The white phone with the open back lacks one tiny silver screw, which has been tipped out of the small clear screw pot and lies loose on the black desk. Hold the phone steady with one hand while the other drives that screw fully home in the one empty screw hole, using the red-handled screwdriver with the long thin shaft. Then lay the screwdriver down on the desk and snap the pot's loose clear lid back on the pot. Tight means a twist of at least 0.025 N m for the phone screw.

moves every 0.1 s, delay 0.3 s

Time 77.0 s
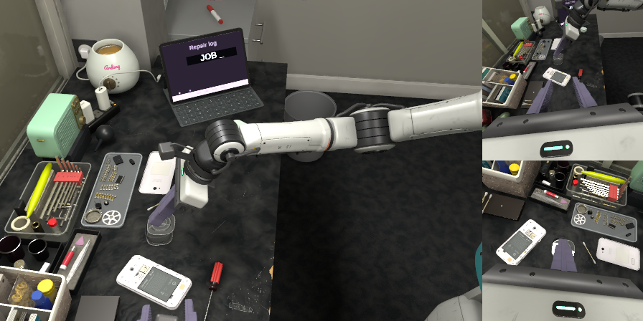C545 R453689398443582495491500600003e563644421 L472660334487559580599500516052e547639250

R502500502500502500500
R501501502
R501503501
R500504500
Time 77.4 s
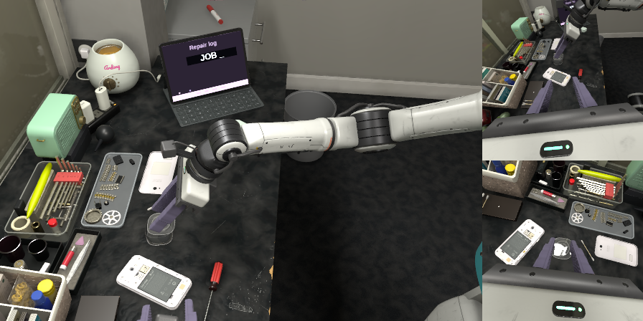C545 R454689399443582497495500600040e564645422 L472660334487559580599500516052e547639250

R500504500
R500503500
R500503500
hold
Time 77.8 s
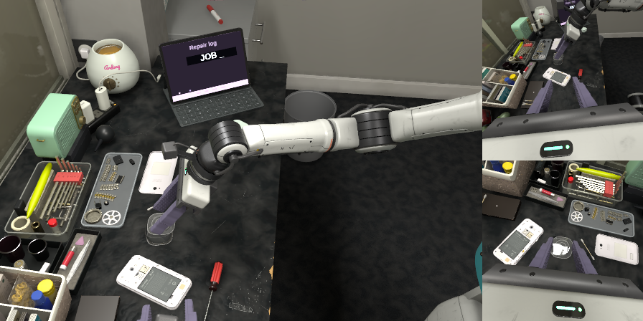C545 R454690399443582498496500600049e564645422 L472660334487559580599500516052e547639250

hold
hold
R500500500500500500494
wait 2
R500500500500500500494
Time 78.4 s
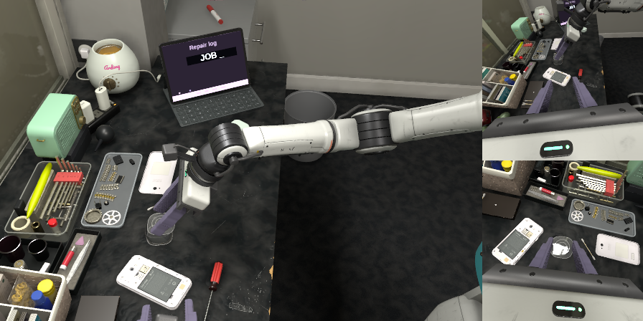C545 R454691399443582498495500600049e565646422 L472660334487559580599500516052e547639250

hold
R500500500500500500494
hold
R500500500500500500494
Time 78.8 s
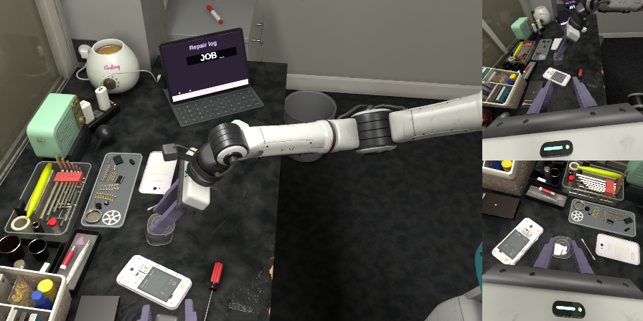C545 R454691399443582498495500600039e565646422 L472660334487559580599500516052e547639250

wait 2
R500499500
R500498500
R499497498500499500500
R497498497500497500500
R497500496500496500500
R497501496500497500500
R498500497500498500500
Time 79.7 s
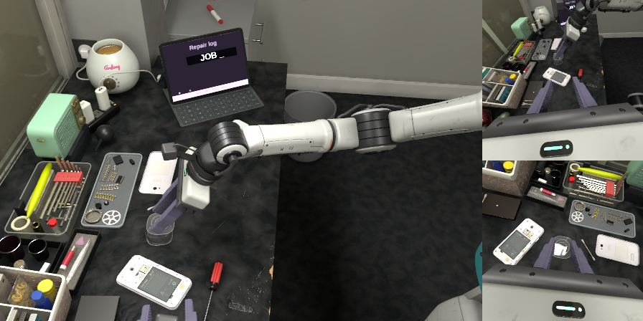C545 R454690399443582497494500600039e564645422 L472660334487559580599500516052e547639250

hold
hold
R500502500
R500505500
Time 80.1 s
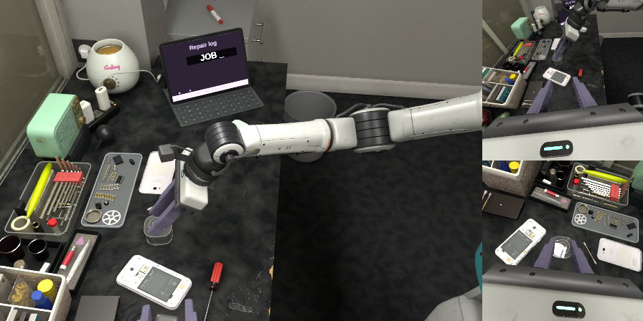C545 R453690397443582494490500600039e563645421 L472660334487559580599500516052e547639250

R500507500
R501509501
hold
R501509501
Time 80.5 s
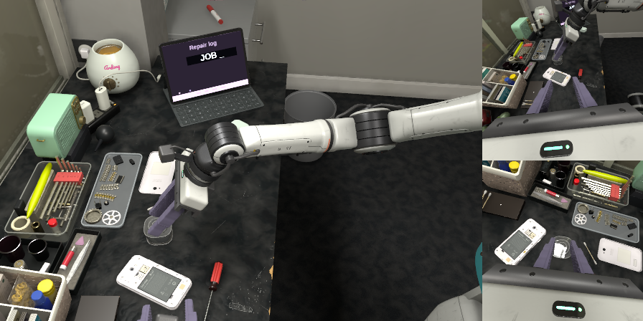C545 R453691397443582494490500600039e563645421 L472660334487559580599500516052e547639250

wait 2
R500505501
R500502501
R500500501
R500498500
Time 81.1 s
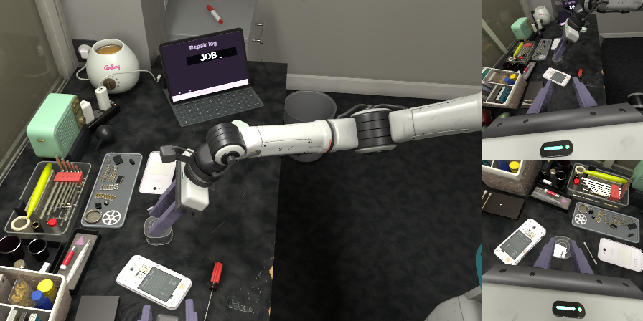C545 R453691397442581494490500599039e564645421 L472660334487559580599500516052e547639250

R500497500
R500497499
hold
hold
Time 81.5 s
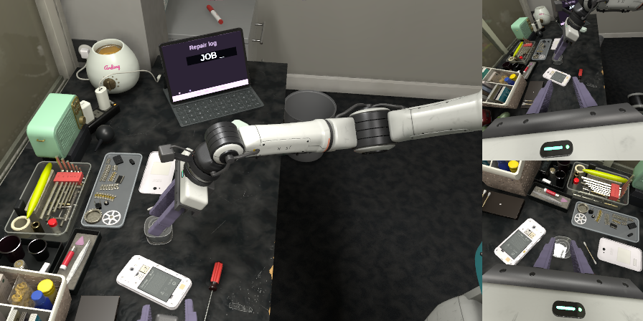C545 R453690398443582495490500600039e563645421 L472660334487559580599500516052e547639250

hold
R500501501
R500503501
R500504500
R500503499
hold
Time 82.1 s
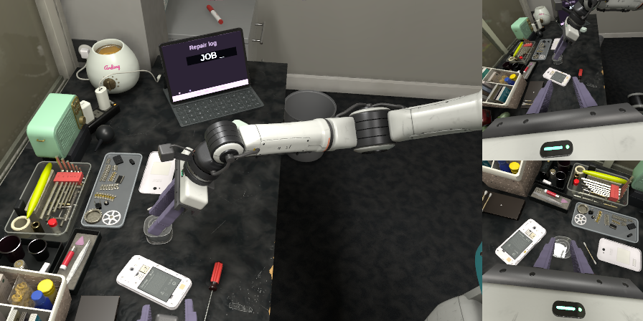C545 R453690398443582495490500600039e563644421 L472660334487559580599500516052e547639250

hold
R500502500500500500515
hold
hold
hold
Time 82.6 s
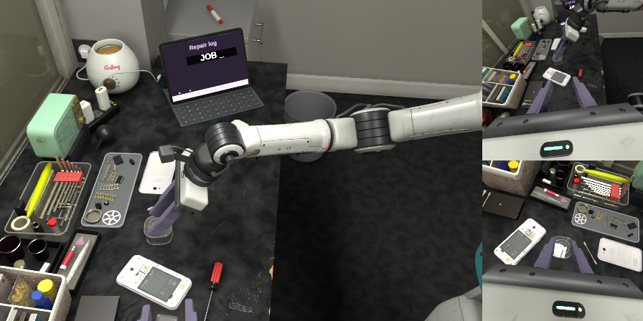C545 R453691398443582494490500600039e564645421 L472660334487559580599500516052e547639250

R501495500
R503485500
R510474500
R521469499
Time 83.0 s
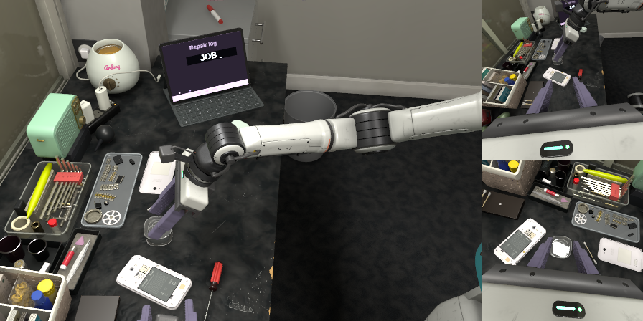C545 R453691398443582494490500600054e564645421 L472660334487559580599500516052e547639250

R529469499
R531472499
R526478500
R519484500e506502507
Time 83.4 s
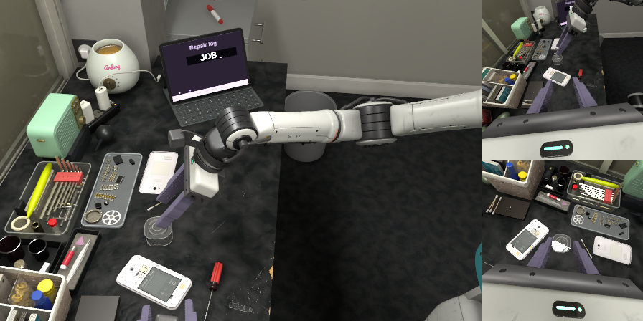C545 R460679397442582495490500600054e566644426 L472660334487559580599500516052e547639250

R511491500
R504497500
hold
R500500499
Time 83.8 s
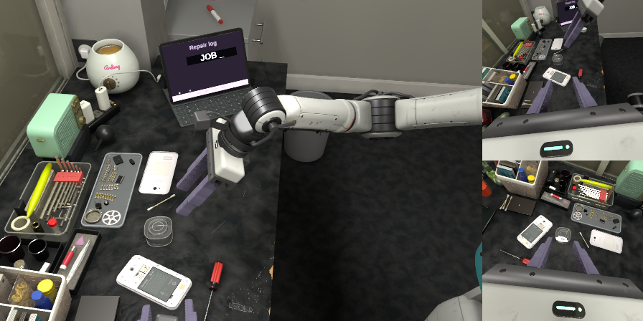C545 R470670397442582495490500600054e570645432 L472660334487559580599500516052e547639250

hold
hold
hold
hold
hold
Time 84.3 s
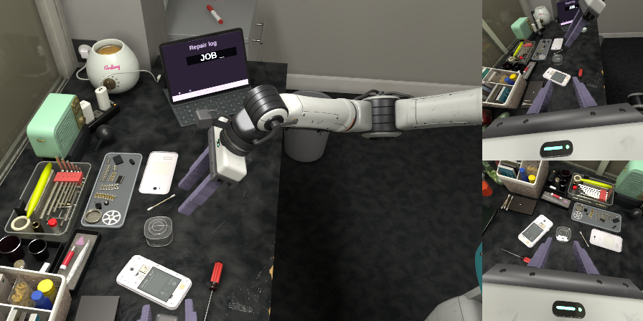C545 R471670397443582495490500600054e570645432 L472660334487559580599500516052e547639250

hold
hold
hold
hold
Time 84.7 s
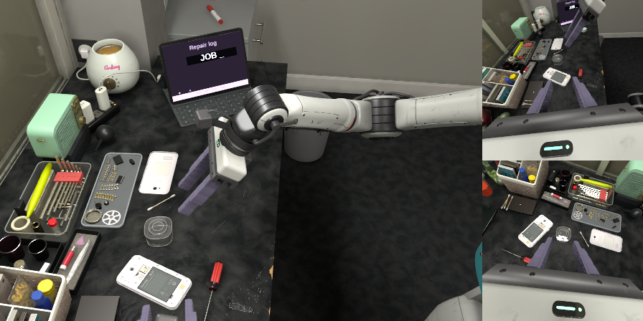C545 R471670397443582495490500600054e570645432 L472660334487559580599500516052e547639249

hold
hold
hold
hold
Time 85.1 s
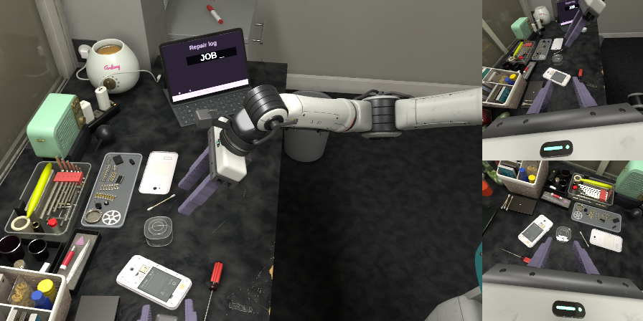C545 R471670397443582495490500600054e570645432 L472660334487559580599500516052e547639249

done
